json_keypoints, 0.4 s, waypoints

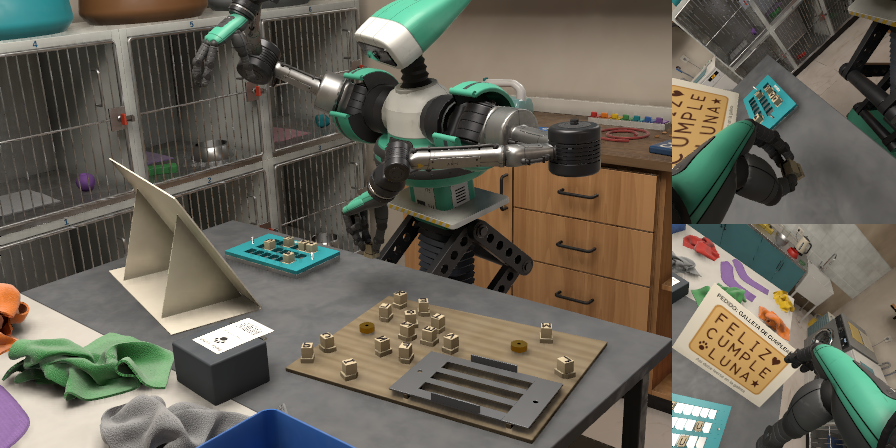R 479 -130 425, 0 0 -100, 100 0 0, 96, tips 15 -12 123, 21 106 124, 4 106 125, -13 107 122, -28 104 102. L 356 208 92, 1 1 -100, -11 99 1, 15, tips 15 -32 124, 23 -62 125, 6 -62 125, -10 -43 56, -22 -42 51. Base. Camera 1272 1498 667, -52 -80 -32, -83 56 -6
{"right": {"points": [478.8, -130.3, 544.8, 420.8, -130.5, 424.8, 536.8, -130.5, 424.8], "thumb": [14.9, -12.0, 123.1], "index": [21.1, 105.6, 124.2], "middle": [3.9, 106.3, 125.3], "ring": [-12.5, 106.7, 121.6], "little": [-28.1, 104.4, 102.2]}, "left": {"points": [355.2, 207.4, 212.1, 354.0, 225.7, 92.3, 357.9, 191.0, 92.0], "thumb": [15.2, -32.0, 124.1], "index": [23.5, -61.9, 125.1], "middle": [5.8, -62.0, 125.2], "ring": [-9.9, -43.0, 55.8], "little": [-21.6, -41.9, 51.2]}, "base": [0.0, 0.0, 0.000]}

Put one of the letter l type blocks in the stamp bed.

{"right": {"points": [479.4, -131.1, 544.6, 421.3, -131.2, 424.7, 537.3, -131.2, 424.5]}, "left": {"points": [373.4, 72.9, 207.3, 379.7, 82.2, 87.4, 369.8, 64.4, 87.2], "thumb": [16.7, -47.7, 119.2], "index": [22.3, -53.8, 123.2], "middle": [5.9, -54.3, 122.1], "ring": [-10.0, -43.3, 55.6], "little": [-21.2, -41.8, 51.2]}}
